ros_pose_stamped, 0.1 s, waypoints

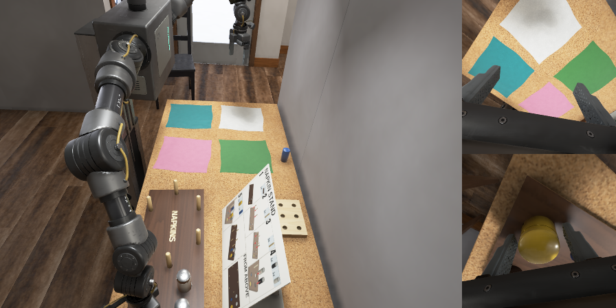R 222 -785 48, -1 0 -100, -77 64 0, 68. L 420 290 381, 0 0 -100, 57 -82 0, 110. Base. Camera 426 -1098 934, 0 76 -65, 100 5 6
right_pose: {position: {x: 0.2225, y: -0.7854, z: 0.0483}, orientation: {x: 0.424, y: -0.906, z: -0.002, w: 0.003}}
right_gripper: {position: 0.0682}
left_pose: {position: {x: 0.4198, y: 0.2905, z: 0.3814}, orientation: {x: -0.953, y: -0.301, z: 0.000, w: 0.002}}
left_gripper: {position: 0.1100}
base: {forward: 0.0000, left: 0.0000, turn_left: 0.000}

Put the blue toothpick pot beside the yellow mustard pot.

right_pose: {position: {x: 0.2224, y: -0.7852, z: 0.0492}, orientation: {x: 0.425, y: -0.905, z: 0.000, w: -0.001}}
left_pose: {position: {x: 0.4199, y: 0.2906, z: 0.3813}, orientation: {x: -0.955, y: -0.297, z: -0.001, w: 0.000}}
base: {forward: 0.0000, left: 0.0000, turn_left: -0.001}
